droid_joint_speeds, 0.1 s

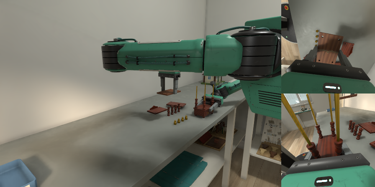R joints 72 51 -107 106 -13 38 -113, 467 -73 44, -17 95 -26, 98 17 1, 72. L joints 91 38 -88 110 91 -92 -8, 533 132 161, 0 0 -100, 98 17 0, 71. Torso joints 552. Base. Camera -189 743 371, 83 -50 -23, -52 -85 -3

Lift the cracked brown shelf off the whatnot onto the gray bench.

[0.00, 0.00, 0.00, 0.00, 0.00, 0.00, 0.00, 0.44, -0.27, 0.30, -0.11, -0.07, -0.28, 0.22, -0.37, 0.45, 0.000, 0.000, 0.000, 0.00]
